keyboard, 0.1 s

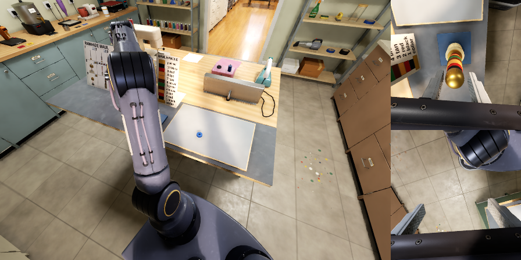R 348 303 -66, 0 100 0, -82 0 57, 110. L -256 405 588, 0 100 -1, -52 -1 -86, 42. Camera 653, 0 78 62, 100 0 0

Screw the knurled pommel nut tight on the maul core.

L> d1 q11
